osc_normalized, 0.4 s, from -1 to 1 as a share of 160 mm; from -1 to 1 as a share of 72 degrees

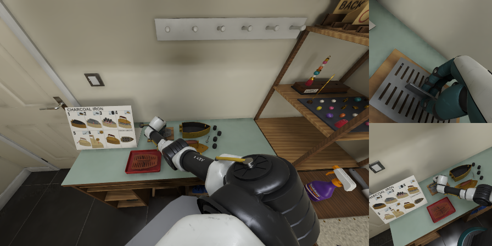R 640 -316 36, 0 0 -100, 82 -58 0, 6, tips 15 36 124, 24 58 125, 7 56 126, -10 41 66, -21 39 60. Base. Camera 54 -57 761, 53 -46 -72, -66 -75 0

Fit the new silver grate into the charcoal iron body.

[0.000, 0.000, 0.000, 0.000, 0.000, 0.000, 1.00, 0.000, 0.010, -0.002, -0.006, -0.028, 0.001, 0.001, -0.010, 0.000, 0.000, 0.000, 0.000, 0.000, 0.000, 0.000, 0.000, 0.000, 0.000]
